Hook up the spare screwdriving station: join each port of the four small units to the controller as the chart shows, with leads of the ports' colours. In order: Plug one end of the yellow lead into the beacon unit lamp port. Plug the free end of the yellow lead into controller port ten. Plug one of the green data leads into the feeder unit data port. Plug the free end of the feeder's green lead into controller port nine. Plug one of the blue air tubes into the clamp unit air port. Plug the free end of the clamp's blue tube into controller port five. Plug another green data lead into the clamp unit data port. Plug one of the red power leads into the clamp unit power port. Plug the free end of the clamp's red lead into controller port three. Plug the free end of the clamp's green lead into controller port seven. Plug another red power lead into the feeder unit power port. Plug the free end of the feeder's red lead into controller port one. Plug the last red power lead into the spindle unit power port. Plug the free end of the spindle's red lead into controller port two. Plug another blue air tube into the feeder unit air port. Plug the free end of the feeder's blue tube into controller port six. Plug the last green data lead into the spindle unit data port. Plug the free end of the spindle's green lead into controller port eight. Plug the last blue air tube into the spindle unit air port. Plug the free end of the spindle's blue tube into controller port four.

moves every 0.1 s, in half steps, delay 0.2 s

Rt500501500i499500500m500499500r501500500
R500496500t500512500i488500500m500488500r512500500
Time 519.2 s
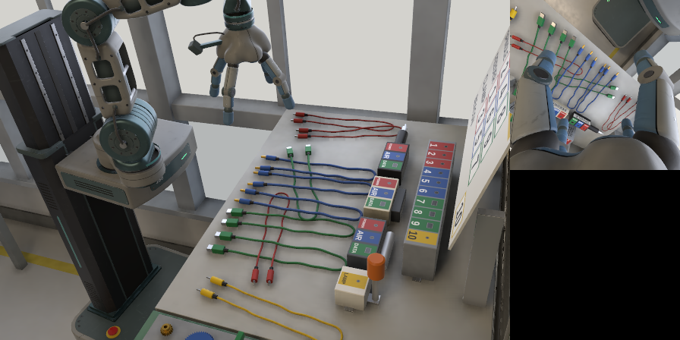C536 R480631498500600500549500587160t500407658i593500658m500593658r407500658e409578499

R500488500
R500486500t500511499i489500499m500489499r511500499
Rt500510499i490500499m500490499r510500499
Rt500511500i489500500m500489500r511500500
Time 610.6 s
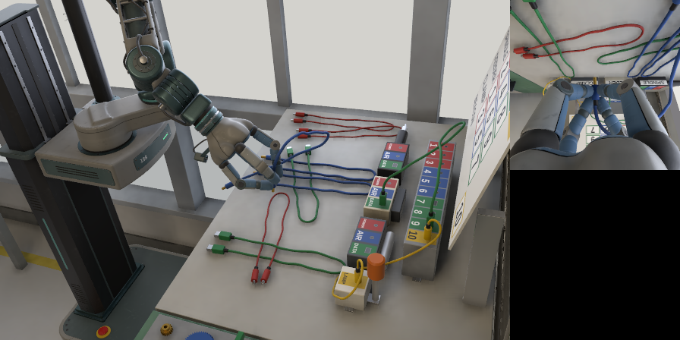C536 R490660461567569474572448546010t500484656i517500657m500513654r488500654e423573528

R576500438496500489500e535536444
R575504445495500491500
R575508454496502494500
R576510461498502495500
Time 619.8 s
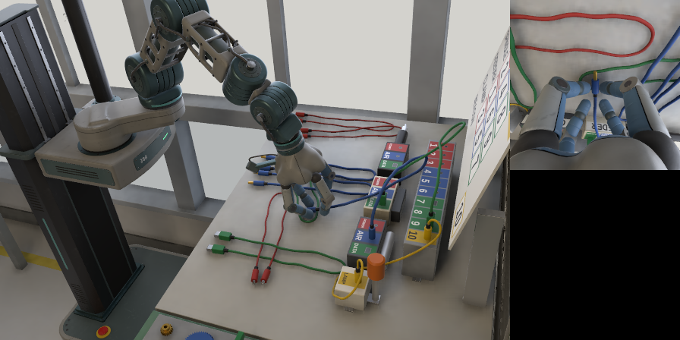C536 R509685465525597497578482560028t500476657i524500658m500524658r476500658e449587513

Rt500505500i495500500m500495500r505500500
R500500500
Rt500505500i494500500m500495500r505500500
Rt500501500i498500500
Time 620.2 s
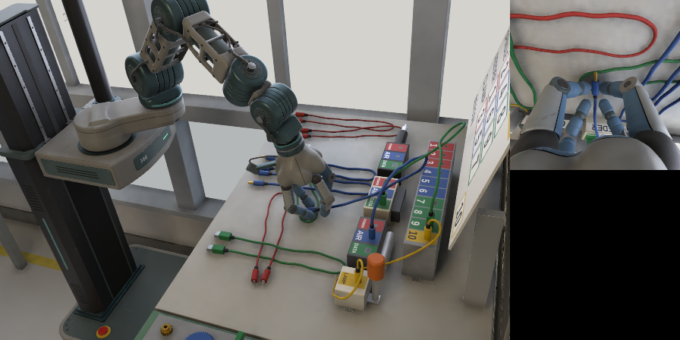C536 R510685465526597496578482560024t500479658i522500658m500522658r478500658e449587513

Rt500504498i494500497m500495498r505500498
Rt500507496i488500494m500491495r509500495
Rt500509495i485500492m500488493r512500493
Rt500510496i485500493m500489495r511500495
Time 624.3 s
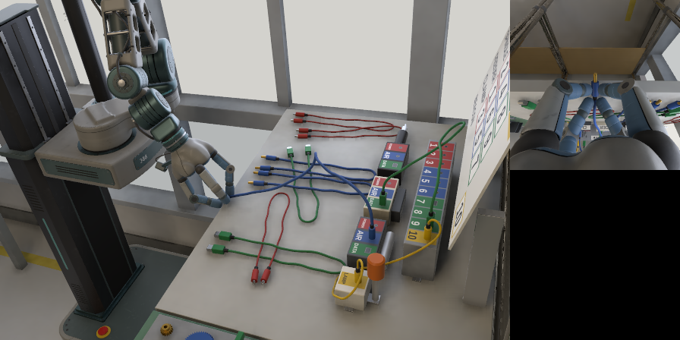C536 R457688485552582478581460543016t500481657i519500657m500516656r484500656e413574533

hold
hold
hold
hold
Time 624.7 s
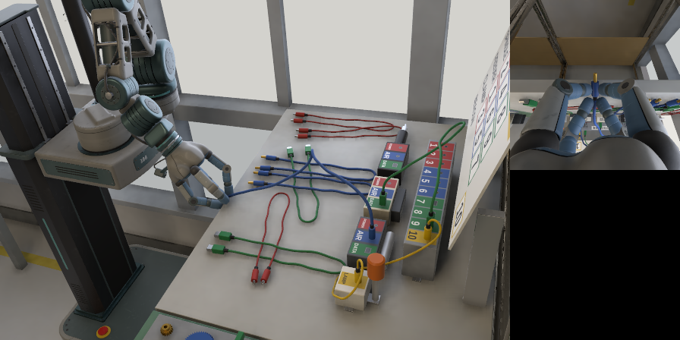C536 R456688485559577476577455545016t500481658i520500658m500516656r483500656e410576530

hold
hold
hold
hold
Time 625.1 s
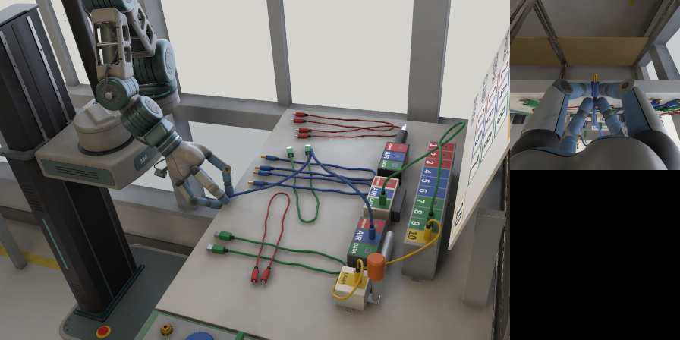C536 R456688485559577476577455545016t500481658i520500658m500516656r483500656e410576530

hold
R502506501498500495500
R499510502496500489500
R499510502496500489500
R499510502497500492500
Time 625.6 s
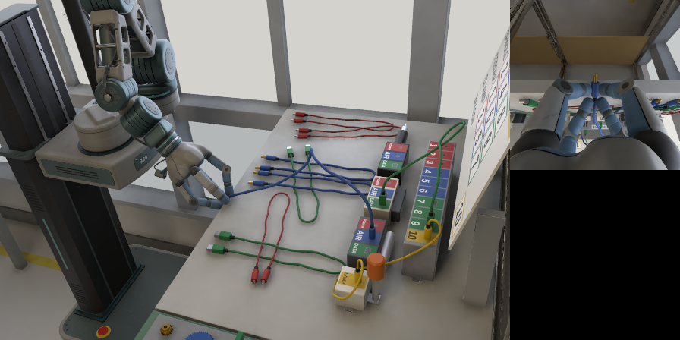C536 R456688485561575475576454545016t500481658i520500657m500516656r483500656e409576530

R500504500498500495500
R500504500499500497500
hold
hold
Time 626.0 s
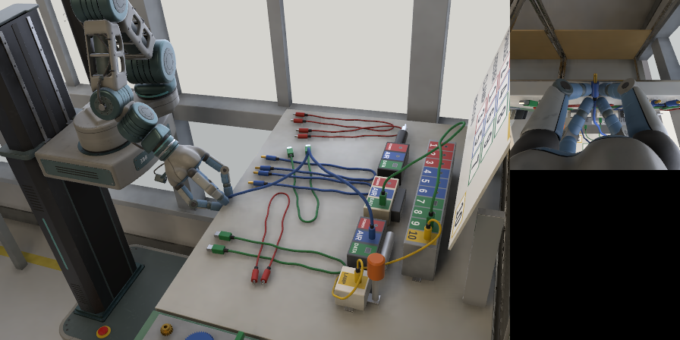C536 R456689485565572473574451546016t500481658i520500658m500516657r483500656e406579526

hold
R503500499t500509496i487500494m500491495r510500496
Rt500518490i473500485m500477486r523500487
R500498500t500526483i461500473m500466475r534500475
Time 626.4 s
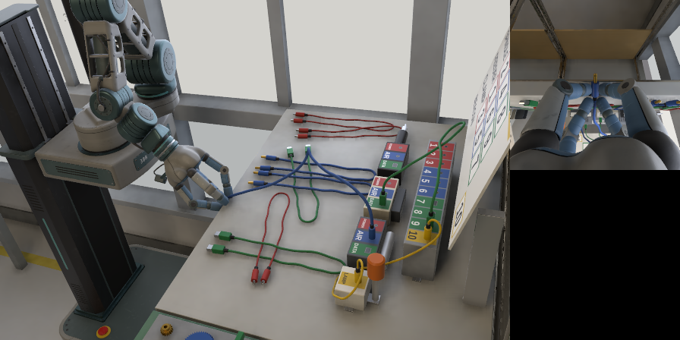C536 R456689485565571473574451546016t500481658i520500658m500516657r483500656e405579526

R498494499501500503500t500527482i460500470m500465473r535500473
R498484499502500505500i461500471r534500474
R500472500503500508500t500522488i467500478m500473481r527500482
R502462501503500508500t500519490i471500482m500477485r523500485
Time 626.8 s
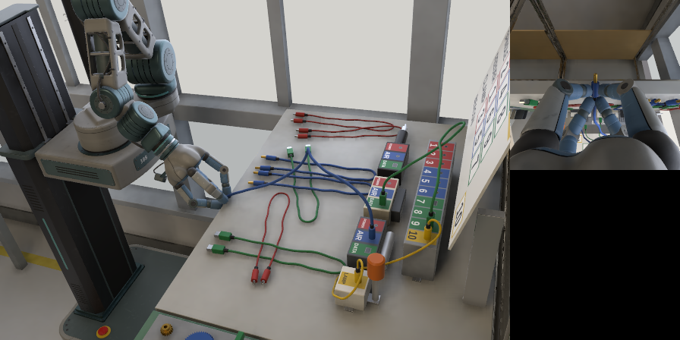C536 R456688485564572473574451546011t500483656i518500657m500513655r487500655e406578527

R507456499504500506500
R524456491500500500500m500476484
R539460483498500495500t500520488i469500480m500474483r525500483
R540466481496498489500t500519489i471500482m500476484r523500485
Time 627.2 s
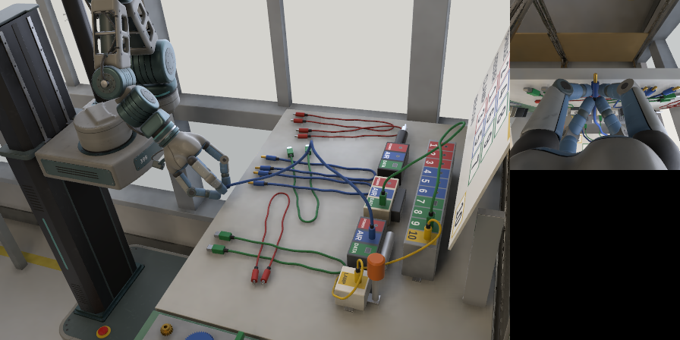C536 R457680485560576475577454545012t500482657i518500657m500513655r487500655e410573536

R531472486496498489500
R517484492t500520488i469500480m500474482r525500483
R508494497t500519489i471500481m500476484r523500485
hold
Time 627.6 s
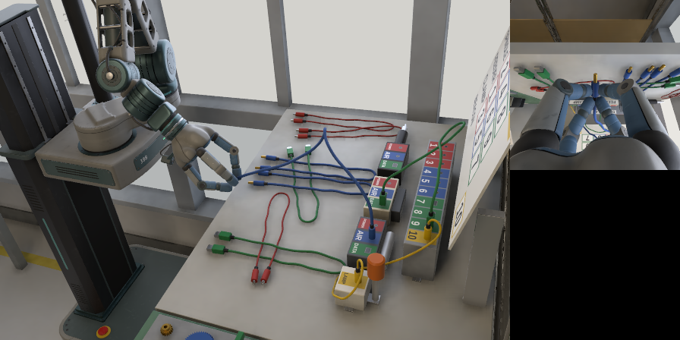C536 R465673482565572474574451546012t500482657i518500657m500513655r487500655e412571538

hold
hold
hold
R500502500504500506500
R503504499507500514500
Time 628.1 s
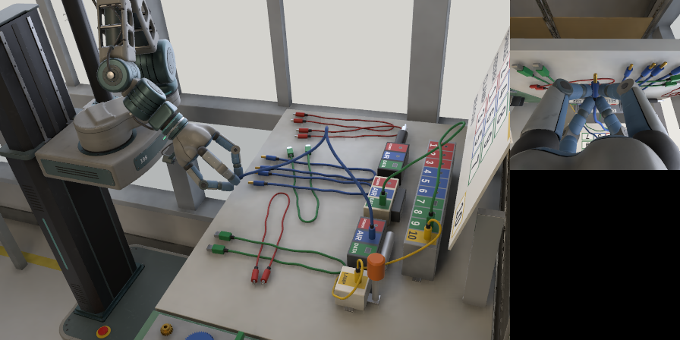C536 R465673482565571473573450546012t500482657i518500657m500513655r487500655e413571538

R505508498509500524500
R506508496511500529500
R506508496511500532500t500522487i467500478m500473481r527500482
R506508496513500533500t500524485i464500474m500469477r530500478
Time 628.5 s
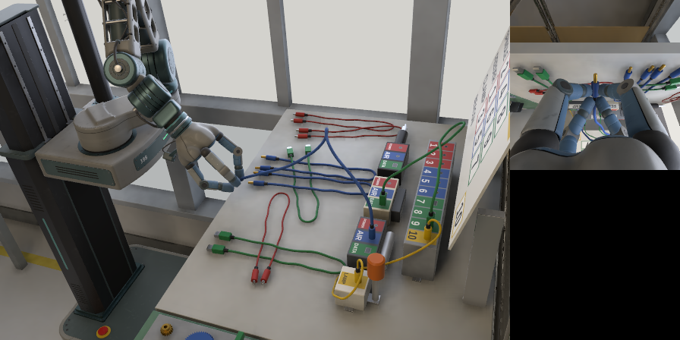C536 R465674481558578477578456544012t500482657i518500657m500513655r487500655e415570540

R508510497513500533500t500526484i461500471m500466474r533500475
R509510495512500535500
R509510495512500535500
R508510497513502533500
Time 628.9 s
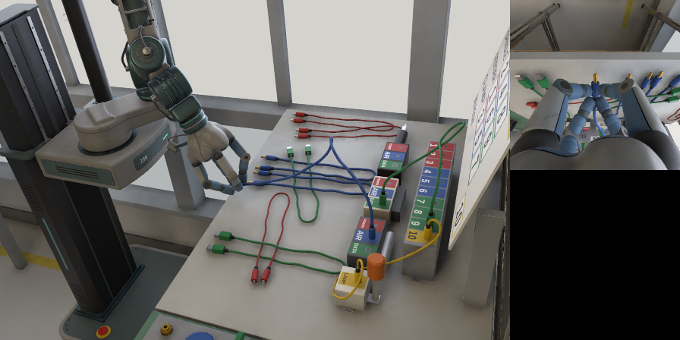C536 R466677481537592485587471541011t500483656i518500657m500513655r487500654e421570540

R508510497513502533500
R508510497512500530500
R510516498509498524500t500524485i463500474m500469477r530500478
R508524497506500516500t500519489i470500481m500476484r523500485
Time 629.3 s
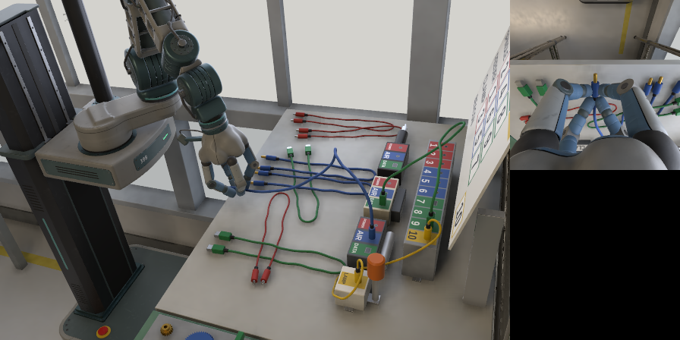C536 R467679481513599495592490538011t500483656i518500657m500513655r487500654e429573535

R508530497503500508500
R506530496501500503500t500518490i471500482m500477485
R504518497t500513493i478500488m500484490r515500491
Rt500502498i493500496m500499498r501500499
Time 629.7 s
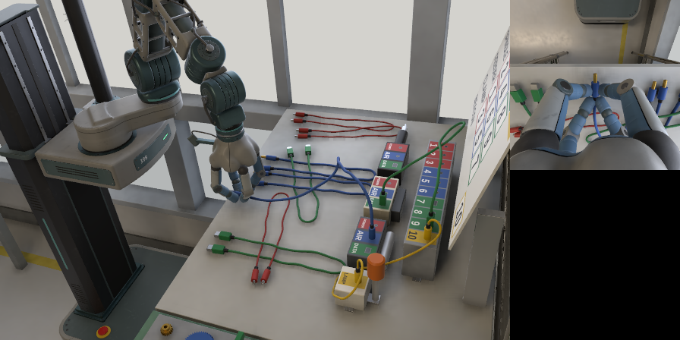C536 R469684480500600500592500538011t500483656i518500657m500513655r487500655e436577529

Rt500495501i504500500m500509502r490500503
Rt500494501i506500500m500511502r489500503
Rt500494501i506500500m500510502r489500503
Rm500506501r494500501
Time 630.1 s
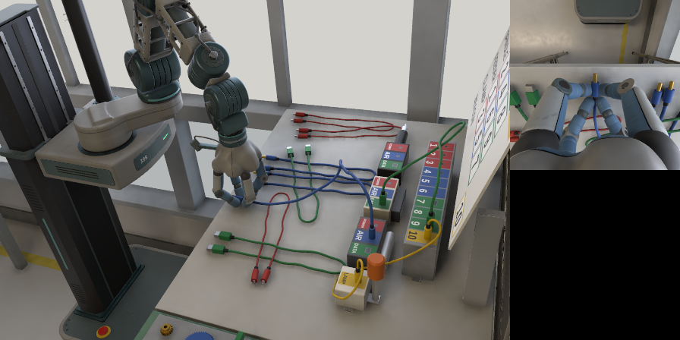C536 R469686480500600500592500538017t500480657i520500657m500516656r484500655e437578528

Rt500499500i501500500m500501500r499500500
R500498500t500501500
R500488500i499500500
R500476500
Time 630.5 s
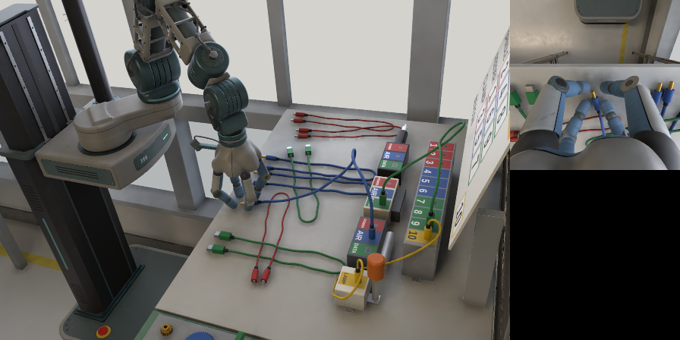C536 R469686480500600500592500538031t500475658i525500657m500525658r475500658e437578528

R500470500
R500474500
R500484500
hold
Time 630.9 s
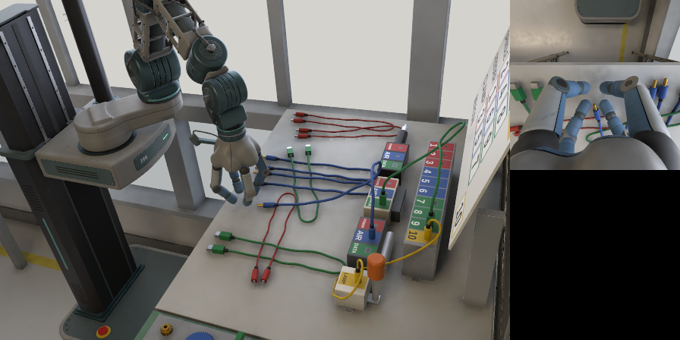C536 R469682480500600500592500538030t500476658i524500657m500525658r476500657e436576529

hold
hold
R511502496499496493500
R524502491496490485500
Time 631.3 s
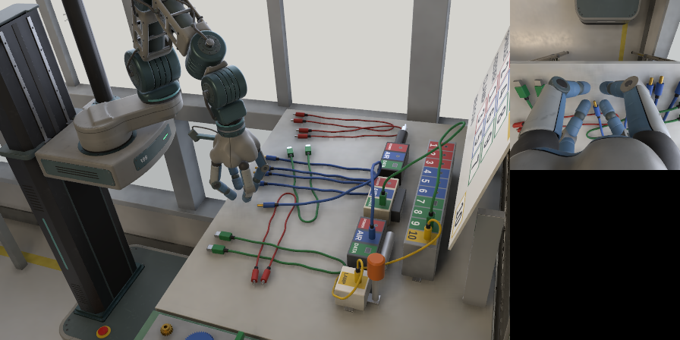C536 R469680480500600500592500538030t500476658i524500657m500525657r476500657e435576530

R535504488492484479500
R544504486493482472500
R549504485492480470500
R545504484492482470500
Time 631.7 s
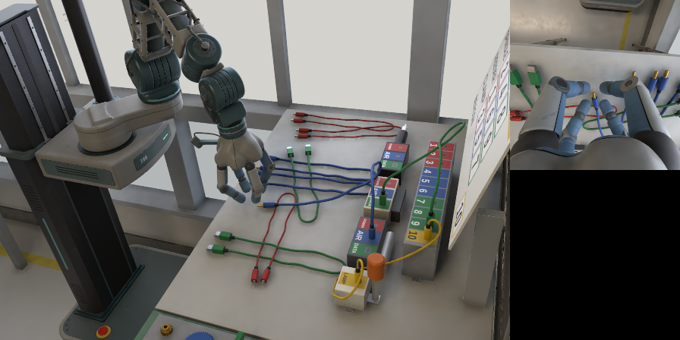C536 R475681478512599497588491546029t500476658i524500657m500524657r476500657e434575530

R536504488494486475500
R526506492495490482500t500505500i496500500m500495500r505500500
R515512496496494489500
R505516498t500505500i495500500m500495500r505500500
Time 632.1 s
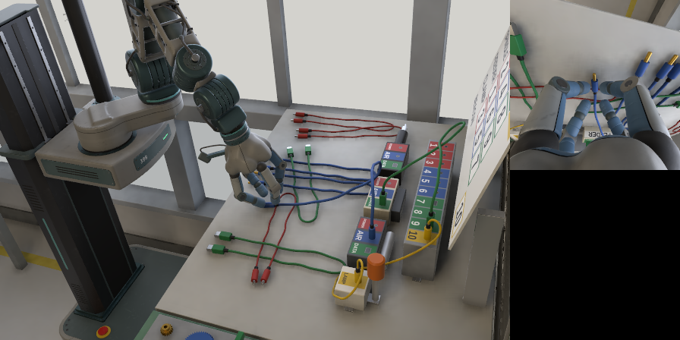C536 R485681475531595495579478557029t500476658i524500657m500524657r476500657e433576526

Rt500502499i498500499m500498499r502500499
R498504499500500500500t500502499i498500499m500498499r502500499
R500504500m500498499r502500499
R500506500i499500500
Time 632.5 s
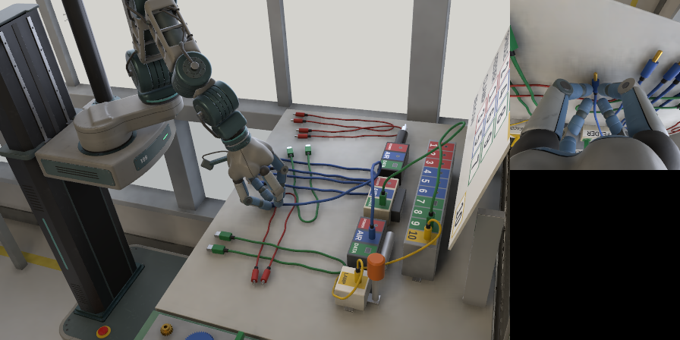C536 R486684474534594494577476559019t500482657i519500657m500519657r481500657e433577525

R500508500t500501500i499500500e502510501
R497508501m500499500
R480506510500504504500
R462504515502510510500
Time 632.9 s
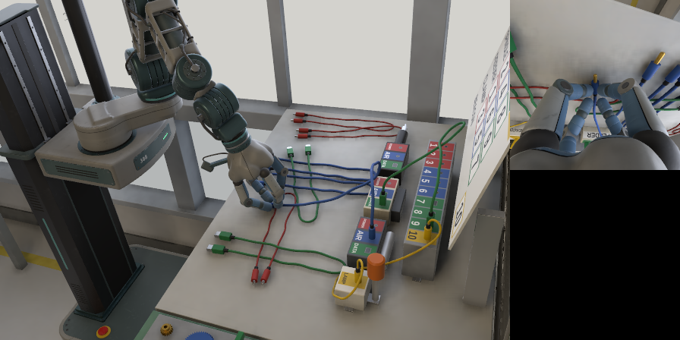C536 R486685474534594494577476559016t500483657i518500656m500518656r483500656e434578524

R449502524504514511500
R441502527505514513500
R439504526504514515500
R439504526504514515500
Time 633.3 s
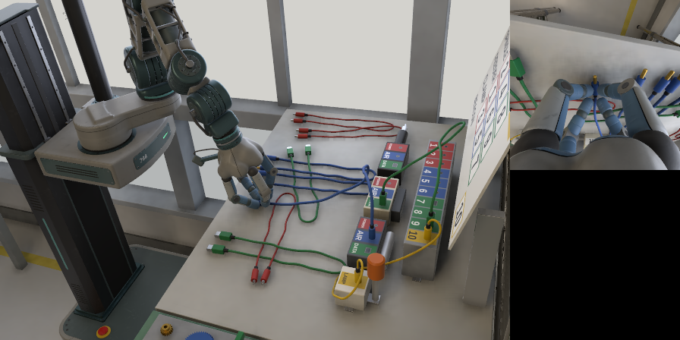C536 R477685478528596493583479552015t500483657i518500656m500517657r483500656e431577528

R441502527505514513500
R442502526505514513500
R453504520504512511500
R468506516500508504500
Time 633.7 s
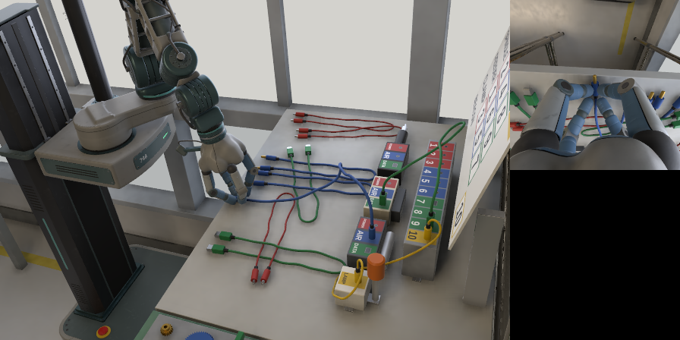C536 R465686484518598494589486543015t500483657i518500656m500517657r483500656e428574534

R481508509496502494500
R487508505494500484500
R492508503491500476500
R494508504488500470500
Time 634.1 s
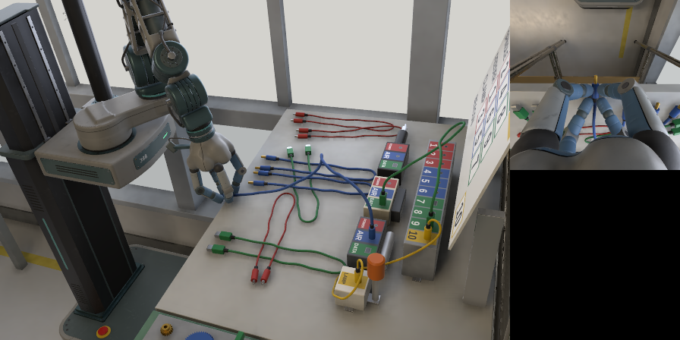C536 R458687486518598492591486539016t500483657i519500657m500518657r483500656e425572537

R495508502488500465500
R495506502488500465500
R495506502487500467500e465514481
R497506501486500469500
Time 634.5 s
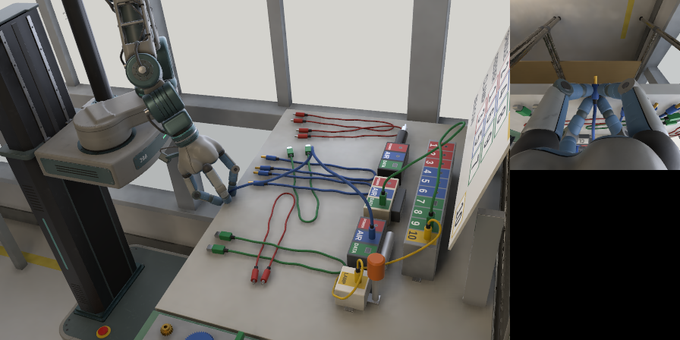C536 R457688487540590484586470541016t500482657i519500657m500517657r483500656e419571537

R499506502490500475500e466520478
R498504499493500481500
hold
hold
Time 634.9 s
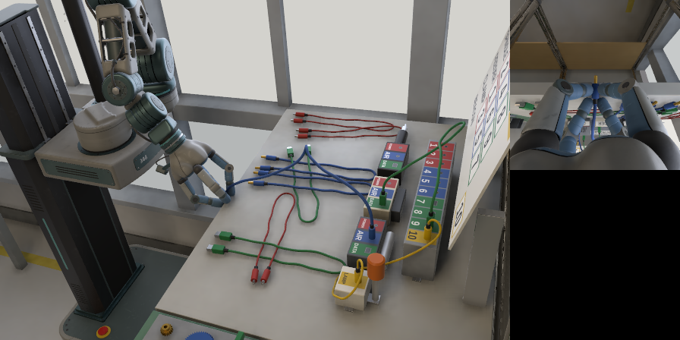C536 R457689487557579477579457544016t500482657i520500657m500517657r483500656e412575533

hold
hold
hold
R503502499498500499500
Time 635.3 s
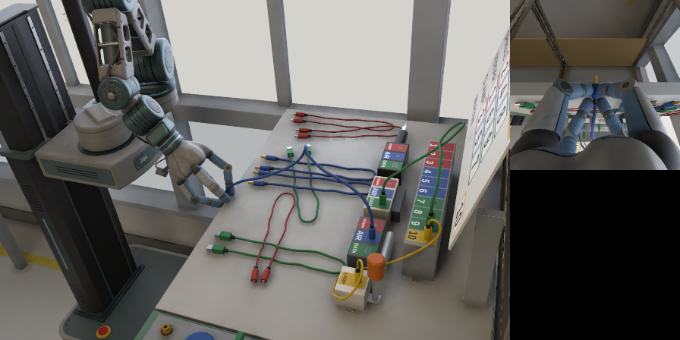C536 R457689487559577476578455544016t500482657i520500657m500517657r483500656e410576531

hold
hold
hold
hold
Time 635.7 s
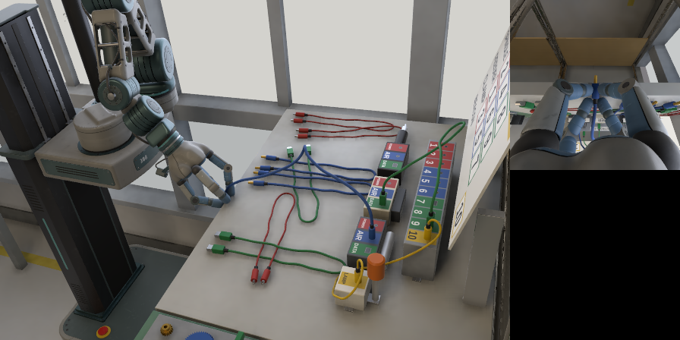C536 R457689487559577475577455545016t500482657i520500657m500517657r483500656e409576531

hold
hold
hold
R503498499t500504498i494500497m500496498r504500498
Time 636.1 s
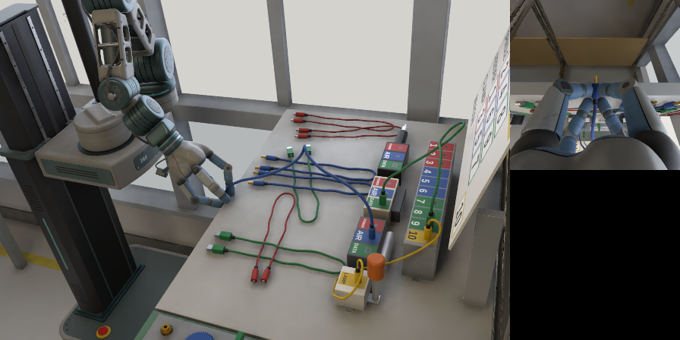C536 R457689487559577475577455545016t500482657i520500657m500517657r483500656e409576531

Rt500512494i482500491m500484492r516500492
R500496500502500501500t500521487i469500480m500471481r529500481
R500494500503500504500t500522487i467500478m500471480r529500480
R498484499502500505500t500518490i473500483m500477485r522500485
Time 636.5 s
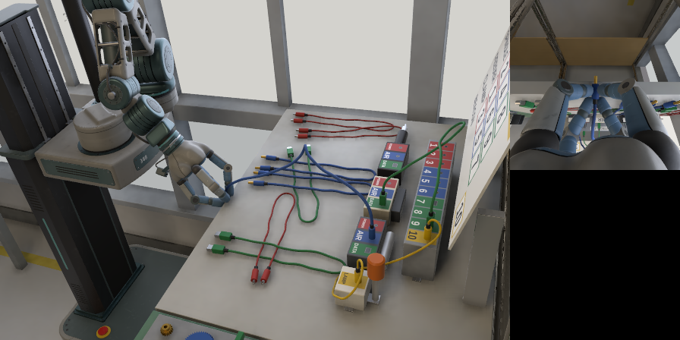C536 R457689487559577475577455545011t500483656i518500656m500514655r487500655e410576531

R500476500502500505500r521500486
R502466501503500508500
R508458497503500508500
R523456489500500500500t500519490i471500482m500476484r523500485
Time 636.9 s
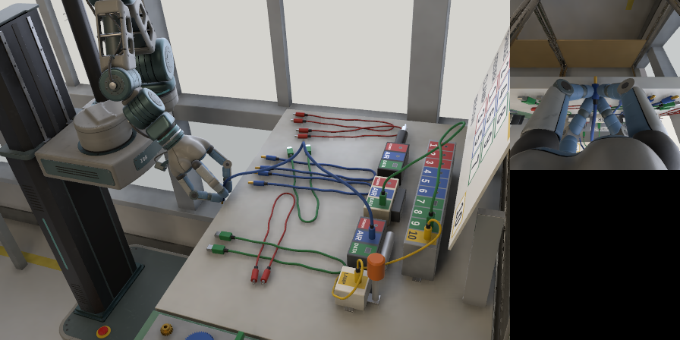C536 R457685487556580477579457544009t500484656i518500656m500512654r488500654e411573536

R537460482497500492500
R539468483498500490500t500519489
R533474487497500492500
R519484493
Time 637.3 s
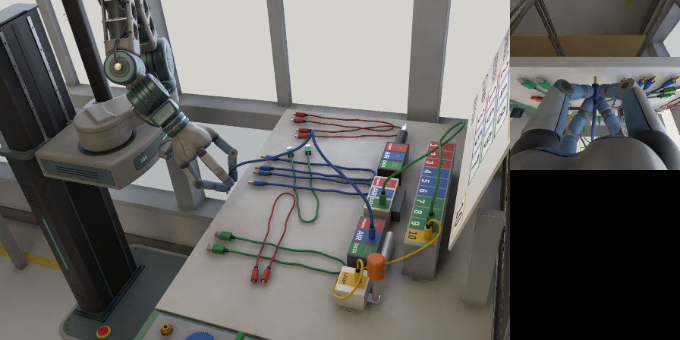C536 R462676485556579477579457544009t500484656i517500656m500512654r488500654e413570542

hold
R500500500
hold
R503498499
R511480496
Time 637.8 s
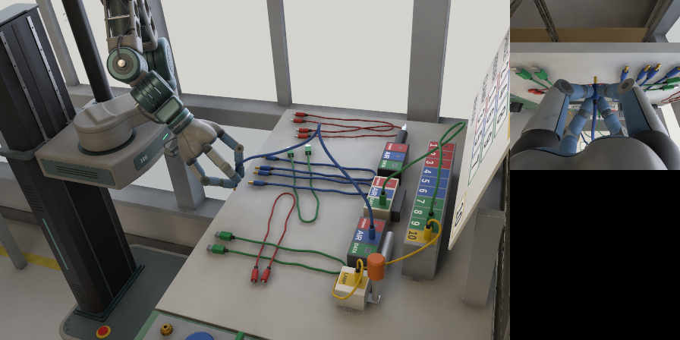C536 R466673483558577476578455544009t500484656i517500656m500512654r488500654e414570543

R524460491499500497500
R546446486
R568444481499500497500
R587454479498500495500t500520488i469500480m500474482r525500483
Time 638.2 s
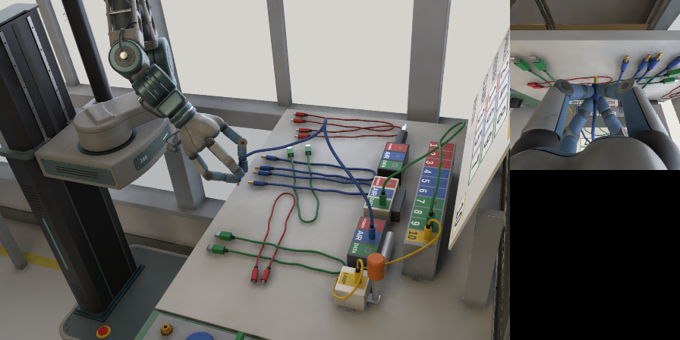C536 R470668482559577475577455544009t500484656i517500656m500512654r488500654e415569545

R598468480495500491500t500522486i466500477m500471479r528500480
R604476481495500491500t500525484i463500473m500468475r531500476
R605480483495500491500
R606480481495500491500
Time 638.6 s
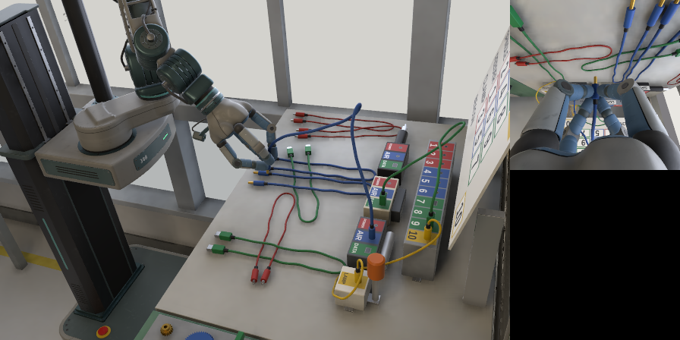C536 R489659478562574474576453545009t500484656i517500656m500512654r489500654e419569545

R606480481495500491500
R606480481495500491500
R606480481495500491500e546524477
R604482481495500491500e550528475
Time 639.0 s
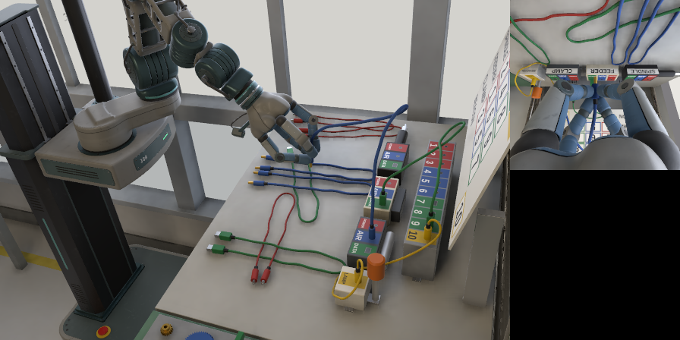C536 R512654474566570473573450547008t500485656i517500656m500512654r489500653e428572539

R604484481495500491500e552528474
R601486477495500491500e557534469
R597490477497500492500
R592496475496502494500
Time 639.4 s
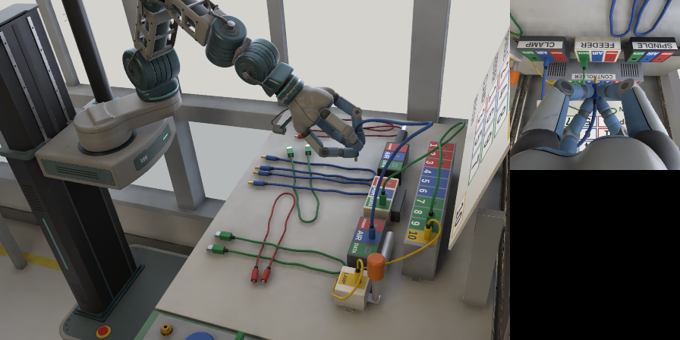C536 R535650470570566471570447548008t500485656i517500656m500512654r489500653e439578533

R587502470
R582508468
R577512468
R564518473
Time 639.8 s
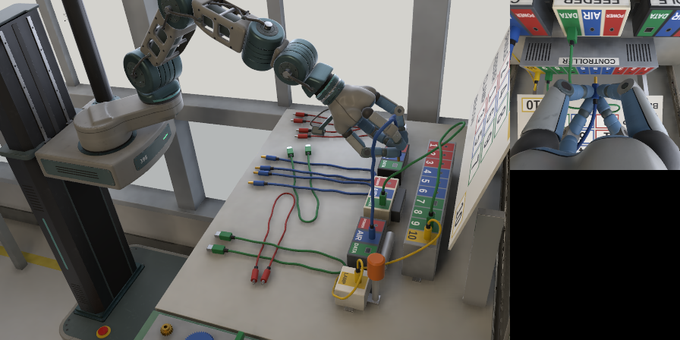C536 R554649464571563470569446549008t500485656i517500656m500512654r489500653e451585526

R548524478
R532528484
R521528488
R512518493
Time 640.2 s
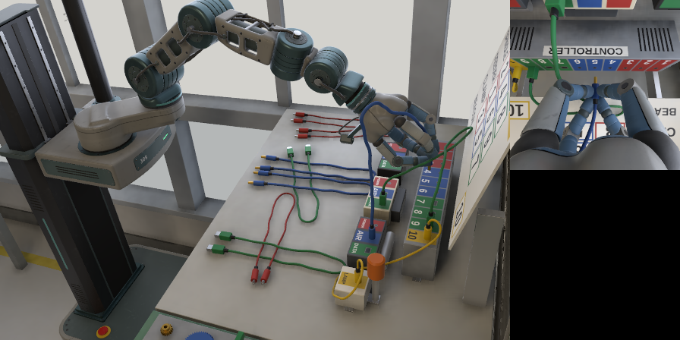C536 R567653459571563470569446549008t500485656i517500656m500511654r489500653e462594518

R504506497
hold
hold
hold
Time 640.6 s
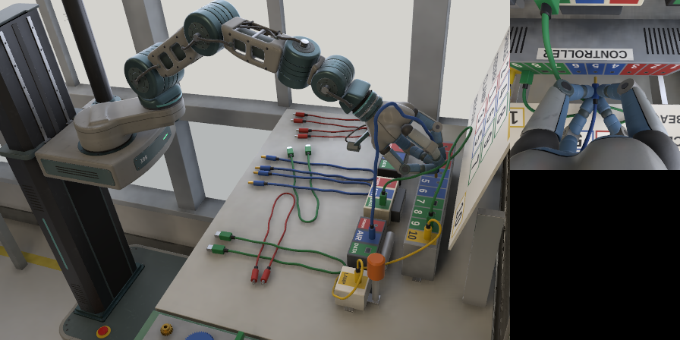C536 R569656458572563469568446549008t500485656i517500656m500511654r489500653e464598516

hold
hold
hold
hold
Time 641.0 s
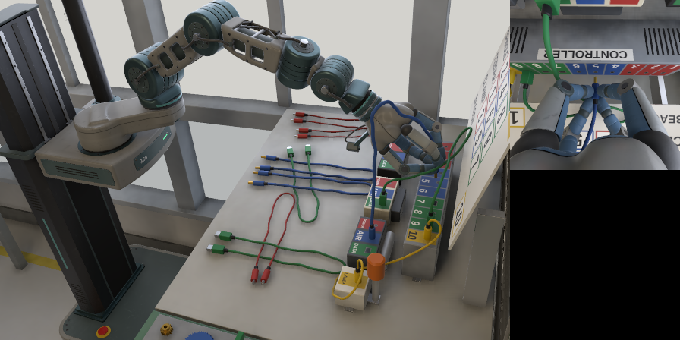C536 R569656458572563469568446549008t500485656i517500656m500511654r489500653e464598516

R504504497502500505500
R508508497505500509500
R509510495505500509500
R508510497503500508500
R505508498502500505500
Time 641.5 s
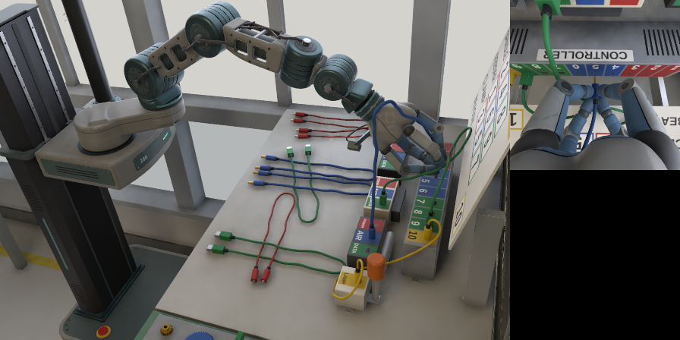C536 R570657457569565470570447548008t500485656i517500656m500511654r489500653e465599515

R503508499
R501508498
R503504499
R505504498
